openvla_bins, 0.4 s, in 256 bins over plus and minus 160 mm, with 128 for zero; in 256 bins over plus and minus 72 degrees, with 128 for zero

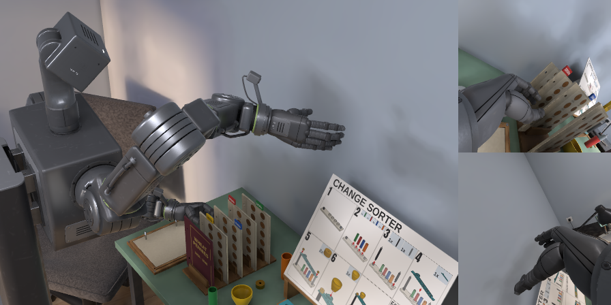R 192 -64 1545, 81 -8 58, 55 42 -72, 81, tips 13 -10 103, 18 89 104, 3 90 105, -11 90 102, -24 88 86. L -55 199 2160, 57 50 -65, -82 33 -47, 15, tips 13 -25 104, 20 -53 106, 5 -54 105, -8 -34 55, -18 -32 50. Base. Camera 2208, -2 -83 -56

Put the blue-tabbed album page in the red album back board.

128 128 128 128 128 128 255 128 128 128 128 128 128 128 128 128 128 128 128 128 128 128 138 137 116 129 129 128 51 128 128 128 128 128 128 128 128 128 128 128 128 128 128 128 128 128 128
